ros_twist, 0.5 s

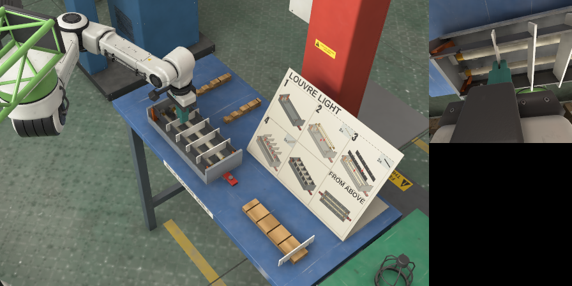R 686 -217 888, 0 0 -100, -52 -85 1, 2. Base. Camera -341 -747 2061, 61 25 -75, 37 -93 -1

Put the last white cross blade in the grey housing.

twist: {linear: {x: -0.001, y: 0.000, z: 0.006}, angular: {x: 0.00, y: 0.00, z: 0.00}}
gripper: {position: 0.022}
cmd_vel: {linear: {x: 0.000, y: 0.000}, angular: {z: 0.000}}
